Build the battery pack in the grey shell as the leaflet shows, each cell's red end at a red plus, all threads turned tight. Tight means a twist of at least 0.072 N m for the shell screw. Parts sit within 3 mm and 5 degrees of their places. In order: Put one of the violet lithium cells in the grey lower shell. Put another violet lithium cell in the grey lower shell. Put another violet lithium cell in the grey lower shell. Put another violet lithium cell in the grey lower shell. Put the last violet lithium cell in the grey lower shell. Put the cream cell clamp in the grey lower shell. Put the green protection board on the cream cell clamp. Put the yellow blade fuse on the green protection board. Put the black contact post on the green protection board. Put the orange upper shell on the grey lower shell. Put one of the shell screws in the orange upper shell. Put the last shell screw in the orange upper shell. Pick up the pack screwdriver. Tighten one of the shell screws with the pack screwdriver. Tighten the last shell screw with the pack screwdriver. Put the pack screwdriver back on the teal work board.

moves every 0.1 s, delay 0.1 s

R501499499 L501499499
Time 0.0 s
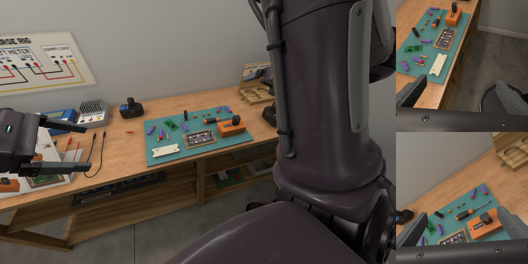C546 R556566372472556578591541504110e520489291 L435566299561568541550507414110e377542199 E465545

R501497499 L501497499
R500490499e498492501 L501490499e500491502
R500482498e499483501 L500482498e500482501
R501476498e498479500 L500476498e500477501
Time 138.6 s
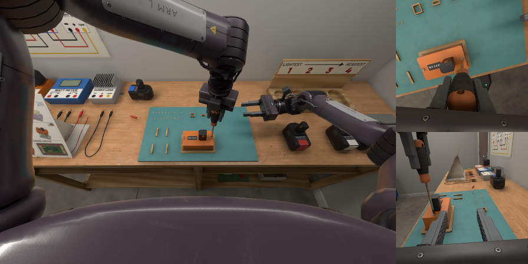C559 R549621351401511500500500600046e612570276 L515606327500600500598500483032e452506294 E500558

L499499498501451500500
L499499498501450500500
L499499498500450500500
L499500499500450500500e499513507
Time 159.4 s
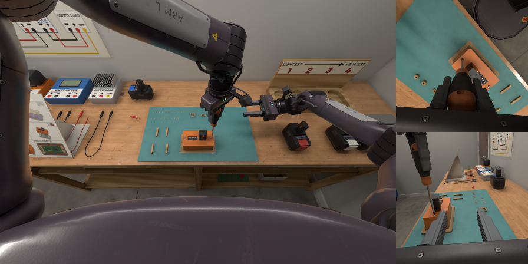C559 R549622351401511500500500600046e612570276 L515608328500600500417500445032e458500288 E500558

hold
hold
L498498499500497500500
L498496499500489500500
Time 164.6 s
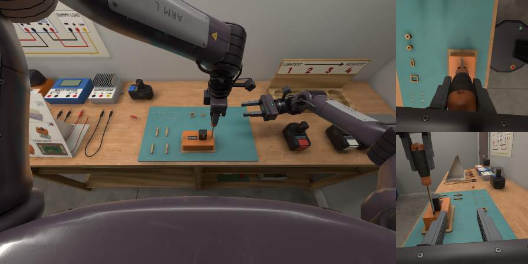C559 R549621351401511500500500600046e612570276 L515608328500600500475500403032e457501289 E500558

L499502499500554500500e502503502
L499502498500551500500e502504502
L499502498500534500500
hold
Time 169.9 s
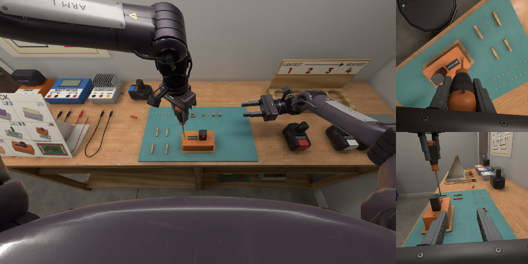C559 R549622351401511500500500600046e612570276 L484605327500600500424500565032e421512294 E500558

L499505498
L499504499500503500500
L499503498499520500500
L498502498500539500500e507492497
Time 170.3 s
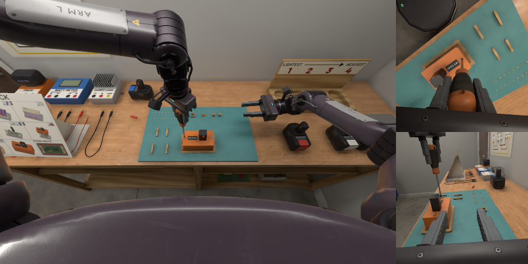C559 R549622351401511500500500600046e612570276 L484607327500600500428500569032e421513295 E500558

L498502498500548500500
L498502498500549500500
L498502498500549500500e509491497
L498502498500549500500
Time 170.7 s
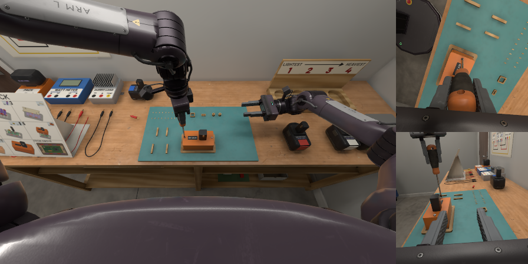C559 R549621351401511500500500600046e612570276 L484607327500600500489500599032e423507292 E500558

L498502498500549500500
L499502498500550501500e511490496
L499502498500550501500
L498502498500549500500
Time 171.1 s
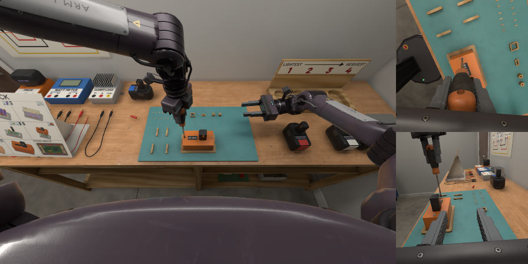C559 R549621351401511500500500600046e612570276 L484607327500600500559500581032e426503290 E500558

L498502499500549500500e505497499
L498502499500549500500
L498502499500549500500e503502503
L498502499500550500500
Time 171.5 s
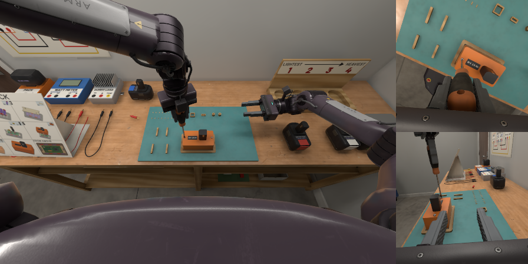C559 R549621351401511500500500600046e612570276 L484607327500600500598500521032e427501289 E500558

L498502499500550500500e502503503
L498502499500546500500
L498502499500529500500
hold
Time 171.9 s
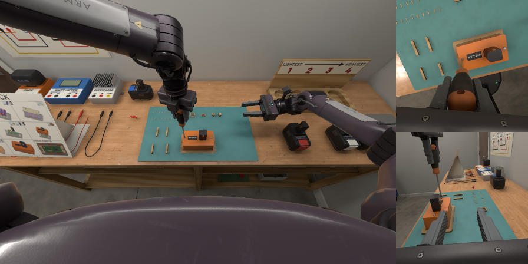C559 R549621351401511500500500600046e612570276 L484607328500600500589500454032e428500288 E500558

hold
hold
L499498498500496500500
L499495498500489500500
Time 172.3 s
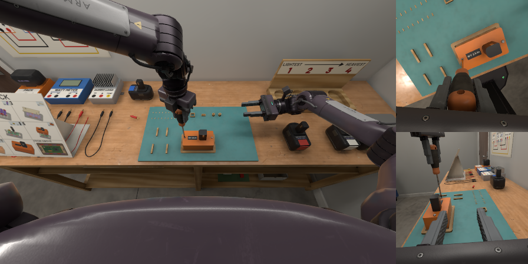C559 R549621351401511500500500600046e612570276 L484607327500600500587500452032e427500288 E500558

L499495498500473500500
L499497498500458500500
L499498498500452500500
L499499499500451500500
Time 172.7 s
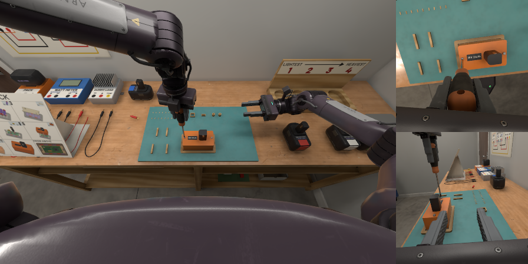C559 R549621351401511500500500600046e612570276 L484605327500600500600500497032e424504290 E500558

L499500499500450500500e497511507
L499500498500450500500
L500499498500451500500
L500499498500451500500
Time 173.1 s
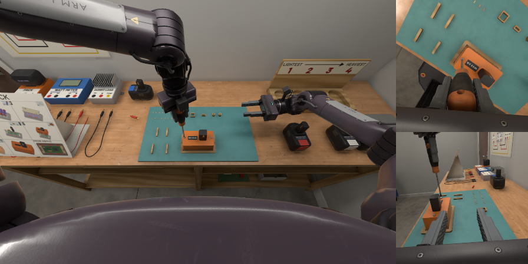C559 R549621351401511500500500600046e612570276 L484606327500600500575500566032e422509292 E500558

L499499499500450500500e499510506
L499499499499450500500
L500499499500450500500
L499500498500450500500e501504502
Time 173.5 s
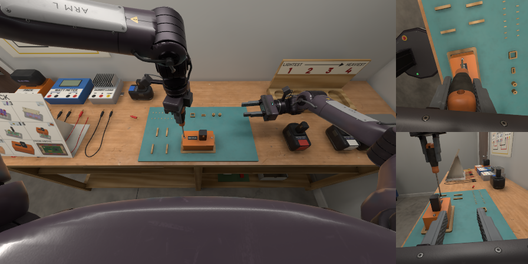C559 R549622351401511500500500600046e612570276 L484606327500600500509500600032e420514295 E500558

L499499499500450500500e503499500
L499499499500450500500
L500499499500450500500e502500501
L499500499500452500500e503498500
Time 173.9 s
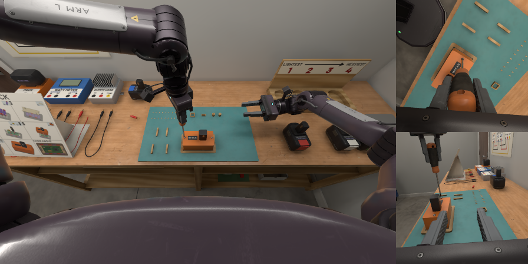C559 R549621351401511500500500600046e612570276 L484605327500600500438500578032e420514295 E500558

L499502499500464500500
L499505499500478500500
L499504499500492500500
L498502498500505500500
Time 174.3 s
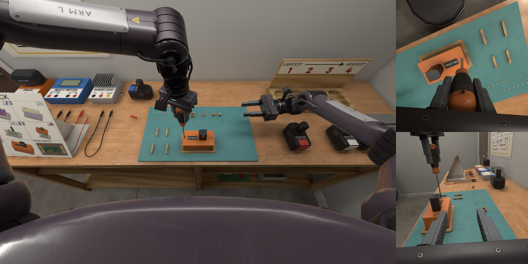C559 R549621351401511500500500600046e612570276 L484607327500600500409500542032e420515295 E500558

L498501498500526500500e504495499
L498501498500544500500
L499501498500551500500
L499501498500553500500
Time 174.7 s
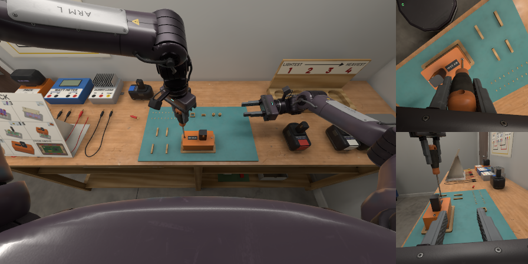C559 R549621351401511500500500600046e612570276 L484607327500600500437500577032e421512294 E500558

L498501498500553500500
L498501497500553500500
L498501497500553500500e509489496
L498501498500553500500
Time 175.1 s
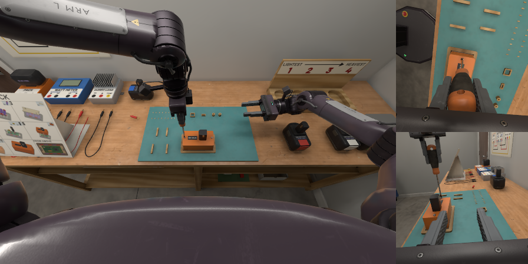C559 R549621351401511500500500600046e612570276 L484607327500600500511500599032e422508292 E500558

L498501498500553500500
L499501498500553501500e512489496
L499501498500553501500
L498501498500553500500
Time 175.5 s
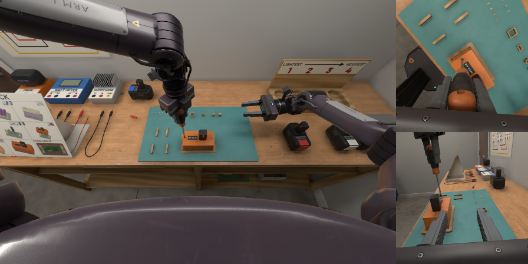C559 R549621351401511500500500600046e612570276 L484607327500600500578500562032e426503290 E500558

L498501498500554500500
L498501499500553500500e507497499
L498501499500553500500e505500502
L498501499500553500500e502504504
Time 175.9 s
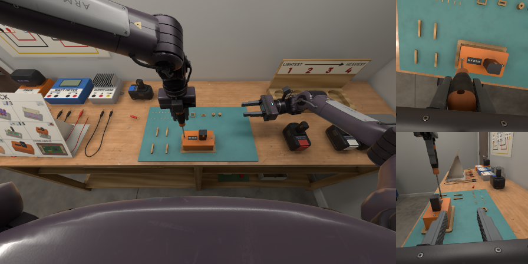C559 R549621351401511500500500600046e612570276 L484607327500600500599500488032e427500288 E500558

L499501499500553500500
L499501499500552500500e503502502
L499501499500552500500e502503503
L499501499500552500500e502504503
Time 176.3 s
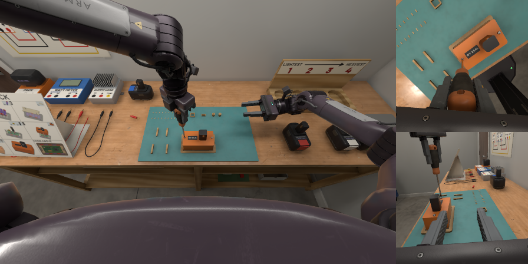C559 R549621351401511500500500600046e612570276 L484607328500600500560500420032e428501289 E500558

L499501499500553500500
L499501498500553500500e503501502
L499501498500552500500e500505505
L499501498500549500500
